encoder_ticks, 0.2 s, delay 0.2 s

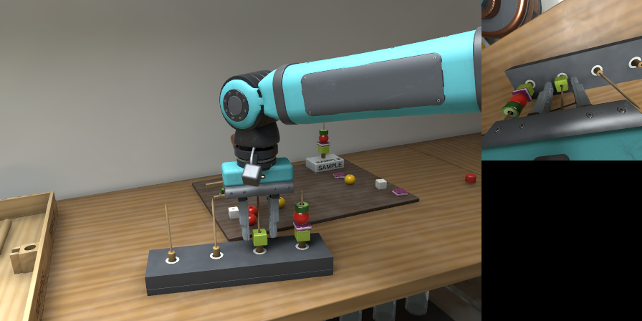R joints -48 -1 101 0 80 43, 455 433 76, 0 0 -100, -8 100 0, 36. Base. Camera -182 475 419, 95 -3 -32, -4 -100 -5
1506,2038,3199,2048,2956,2540,36,0,0,2048

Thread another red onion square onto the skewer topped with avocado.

1571,2058,3146,2048,2990,2475,36,0,0,2048
